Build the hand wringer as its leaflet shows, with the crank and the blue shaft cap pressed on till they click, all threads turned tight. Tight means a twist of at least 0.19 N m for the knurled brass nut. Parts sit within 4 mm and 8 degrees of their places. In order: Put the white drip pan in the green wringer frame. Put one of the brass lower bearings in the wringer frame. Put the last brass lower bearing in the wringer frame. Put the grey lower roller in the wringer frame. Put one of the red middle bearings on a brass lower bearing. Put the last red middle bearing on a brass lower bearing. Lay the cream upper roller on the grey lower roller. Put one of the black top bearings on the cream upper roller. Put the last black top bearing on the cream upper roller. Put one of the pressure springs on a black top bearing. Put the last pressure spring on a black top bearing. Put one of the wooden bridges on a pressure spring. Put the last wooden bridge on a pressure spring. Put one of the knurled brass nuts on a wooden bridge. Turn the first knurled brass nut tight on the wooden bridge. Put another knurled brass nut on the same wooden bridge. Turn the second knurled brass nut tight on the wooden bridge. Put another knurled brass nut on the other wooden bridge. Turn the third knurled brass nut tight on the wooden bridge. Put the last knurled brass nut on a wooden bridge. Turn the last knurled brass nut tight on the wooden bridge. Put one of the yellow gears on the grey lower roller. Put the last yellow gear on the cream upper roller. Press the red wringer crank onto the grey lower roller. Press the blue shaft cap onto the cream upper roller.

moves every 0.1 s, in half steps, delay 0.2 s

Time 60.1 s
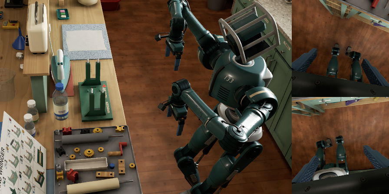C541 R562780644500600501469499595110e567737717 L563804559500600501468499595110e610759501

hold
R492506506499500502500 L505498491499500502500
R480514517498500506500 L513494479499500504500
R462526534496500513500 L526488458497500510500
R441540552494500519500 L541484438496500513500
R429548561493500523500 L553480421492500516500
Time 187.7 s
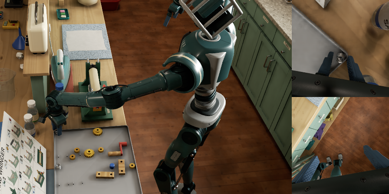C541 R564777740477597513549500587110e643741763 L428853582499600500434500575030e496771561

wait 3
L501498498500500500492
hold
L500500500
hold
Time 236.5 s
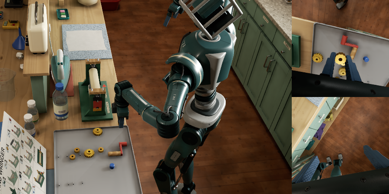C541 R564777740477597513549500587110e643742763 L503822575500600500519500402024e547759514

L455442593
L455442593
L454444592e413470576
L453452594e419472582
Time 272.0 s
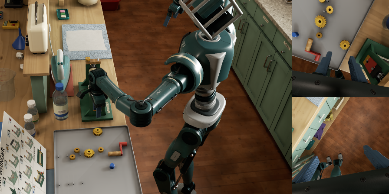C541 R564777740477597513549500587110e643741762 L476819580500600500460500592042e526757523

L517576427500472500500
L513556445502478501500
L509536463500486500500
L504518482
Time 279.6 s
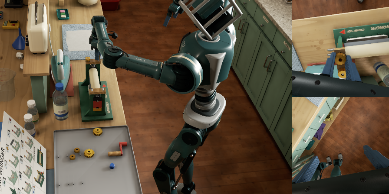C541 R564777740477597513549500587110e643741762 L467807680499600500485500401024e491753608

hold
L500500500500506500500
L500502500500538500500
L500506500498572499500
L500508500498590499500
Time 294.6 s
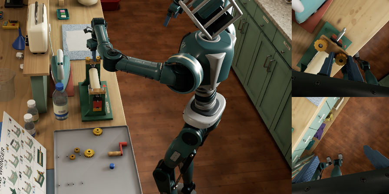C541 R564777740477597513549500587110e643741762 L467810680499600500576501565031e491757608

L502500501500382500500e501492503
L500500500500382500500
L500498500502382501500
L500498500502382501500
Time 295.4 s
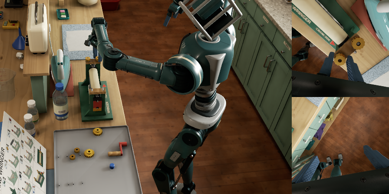C541 R564777740477597513549500587110e643742762 L467810680499600500424499565031e491756608

L500500500502382501500
L500500500502382501500
L500500500500382500500
L500500500500382500500
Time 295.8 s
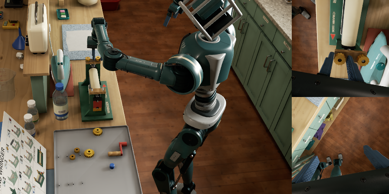C541 R564777740477597513549500587110e643742762 L467810680499600500401499483031e491756608

L500500500502382501500
L500500500502382501500
L500500500500382500500
L500500500500382500500
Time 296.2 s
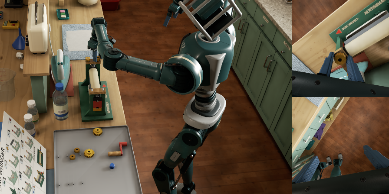C541 R564777740477597513549500587110e643742762 L467810680499600500450499413031e491756608

L500500500502382501500
L500500500502382501500
L500500500500382500500
L500500500500382500500
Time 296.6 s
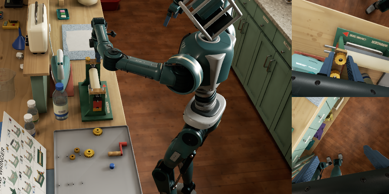C541 R564777740477597513549500587110e643742762 L467810680499600500535500406031e491756608

L500500500500382500500
L500500500502398501487
L500500500500480500500
L500500500500568500500
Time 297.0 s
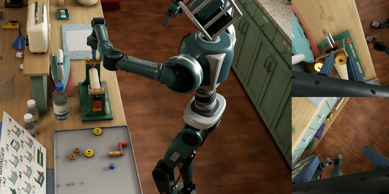C541 R564777740477597513549500587110e643742762 L467810680499600500595501468031e491756608

L496500499500610500500
L498500499500620500500
L496500499498620499492
L496500499498618499500
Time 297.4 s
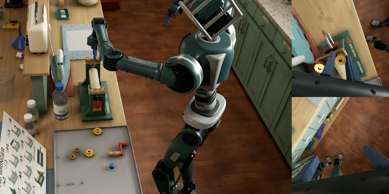C541 R564777740477597513549500587110e643742762 L467810680499600500583501445024e491756608

L496500499498618499500
L496500499499618502500
L496500499499618502500
L496500499497618501500
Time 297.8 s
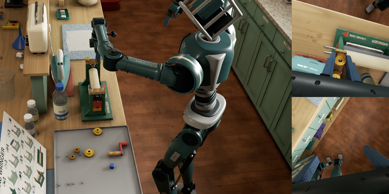C541 R564777740477597513549500587110e643742762 L467810680499600500510500401024e491757608

L496500499498620499500
L496500499498620499500
L496500499499618502500
L496500499499618502500
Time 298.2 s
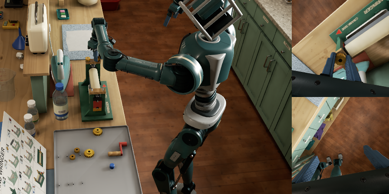C541 R564777740477597513549500587110e643742762 L467810680500600500430500429024e491757608

L496500499499618502500e499490502
L496500499497618501500
L496500499497618501500
L496500499499618502500
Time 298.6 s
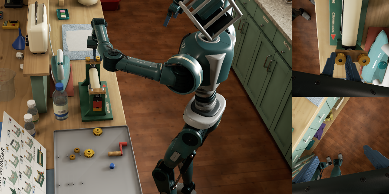C541 R564777740477597513549500587110e643742762 L467810680500600500400500509024e491756608

L498500499500618500500
L498500499500618500500
L496500499500620500500
L496500499499618502500
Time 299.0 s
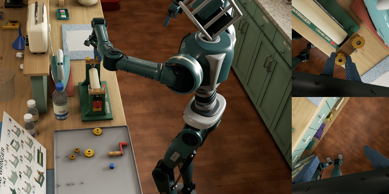C541 R564777740477597513549500587110e643742762 L467810680499600500443500582024e491756608

L496500499497618501500
L498500499497618501500
L498500499497618501500
L498500499498610499500
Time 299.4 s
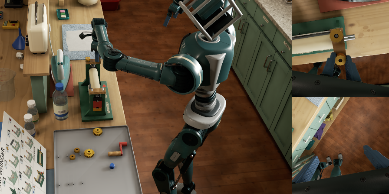C541 R564777740477597513549500587110e643742762 L467810680499600500528500596024e491756608

L496500499498568499500
L496500499499526502500
L496500499499504502500
hold
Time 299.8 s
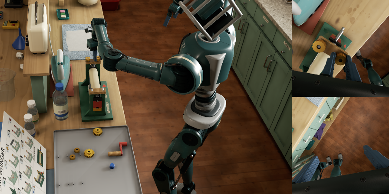C541 R564777740477597513549500587110e643742762 L467810680500600500585500553024e491757608

L500500500500500500500
hold
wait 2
L498500499499448502510
L496500499499400502507
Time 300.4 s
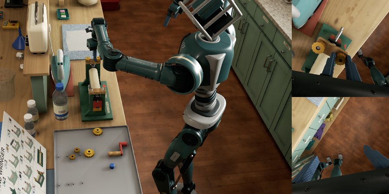C541 R564777740477597513549500587110e643742762 L467810680500600500586500550024e491757608

L498500499500382500500
L500500500502382501500
L502500501502382501500
L500500500502384501500
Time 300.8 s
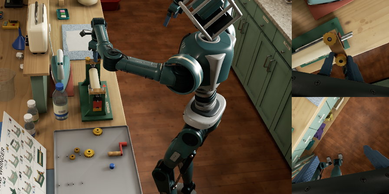C541 R564777740477597513549500587110e643742762 L467810680499600500534501594031e491757608

L500500500501382498500
L500500500501382498500
L502500501502382501500
L500500500501382503500
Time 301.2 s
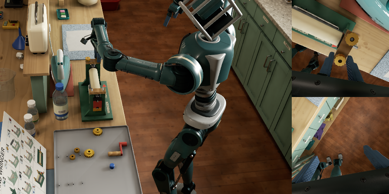C541 R564777740477597513549500587110e643742762 L467810680499600500450500586031e491757608

L500500500500382500500
L500500500500382500500
L500500500502382501500
L500500500502382501500
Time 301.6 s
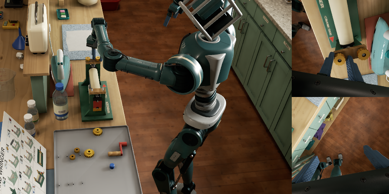C541 R564777740477597513549500587110e643742762 L467810680499600500401499516031e491757608

L500500500502382501500
L500500500500382500500
L500500500500380500500
L500500500500382500500e501492503
